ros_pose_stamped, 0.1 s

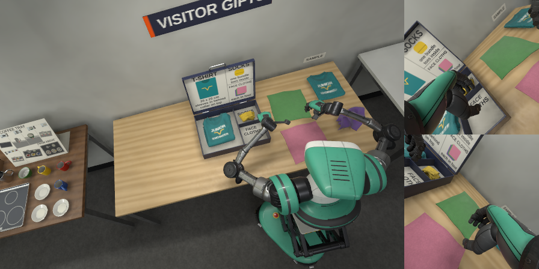R 517 -150 979, 5 1 -100, 97 23 5, 40, tips 15 19 124, 21 74 126, 4 74 126, -13 75 122, -28 77 109. L 530 123 981, 6 -2 -100, -98 21 -6, 40, tips 15 -19 124, 21 -75 126, 4 -74 126, -13 -75 122, -28 -77 109. Base. Camera -146 467 2270, 48 4 -87, -20 -97 -16
right_pose: {position: {x: 0.5173, y: -0.1500, z: 0.9790}, orientation: {x: 0.621, y: 0.783, z: 0.020, w: 0.016}}
right_gripper: {position: 0.0399}
right_thumb: {thumb_x: 0.0152, thumb_y: 0.0194, thumb_z: 0.1241}
right_index: {index_x: 0.0209, index_y: 0.0740, index_z: 0.1255}
right_middle: {middle_x: 0.0039, middle_y: 0.0745, middle_z: 0.1256}
right_ring: {ring_x: -0.0125, ring_y: 0.0750, ring_z: 0.1217}
right_little: {little_x: -0.0278, little_y: 0.0766, little_z: 0.1090}
left_pose: {position: {x: 0.5297, y: 0.1229, z: 0.9809}, orientation: {x: -0.627, y: 0.778, z: -0.024, w: 0.018}}
left_gripper: {position: 0.0403}
left_thumb: {thumb_x: 0.0151, thumb_y: -0.0192, thumb_z: 0.1243}
left_index: {index_x: 0.0210, index_y: -0.0745, index_z: 0.1256}
left_middle: {middle_x: 0.0041, middle_y: -0.0745, middle_z: 0.1255}
left_ring: {ring_x: -0.0127, ring_y: -0.0751, ring_z: 0.1219}
left_little: {little_x: -0.0276, little_y: -0.0766, little_z: 0.1091}
base: {forward: 0.0000, left: 0.0000, turn_left: 0.000}

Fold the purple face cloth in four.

right_pose: {position: {x: 0.5169, y: -0.1520, z: 0.9788}, orientation: {x: 0.621, y: 0.783, z: 0.021, w: 0.015}}
right_gripper: {position: 0.0400}
right_thumb: {thumb_x: 0.0153, thumb_y: 0.0195, thumb_z: 0.1241}
right_index: {index_x: 0.0209, index_y: 0.0738, index_z: 0.1255}
right_middle: {middle_x: 0.0039, middle_y: 0.0746, middle_z: 0.1255}
right_little: {little_x: -0.0278, little_y: 0.0768, little_z: 0.1089}
left_pose: {position: {x: 0.5294, y: 0.1209, z: 0.9811}, orientation: {x: -0.627, y: 0.778, z: -0.024, w: 0.019}}
left_gripper: {position: 0.0404}
left_thumb: {thumb_x: 0.0153, thumb_y: -0.0188, thumb_z: 0.1241}
left_index: {index_x: 0.0209, index_y: -0.0740, index_z: 0.1248}
left_middle: {middle_x: 0.0041, middle_y: -0.0747, middle_z: 0.1248}
left_ring: {ring_x: -0.0127, ring_y: -0.0749, ring_z: 0.1219}
left_little: {little_x: -0.0277, little_y: -0.0764, little_z: 0.1090}
base: {forward: -0.0040, left: -0.0160, turn_left: 0.000}
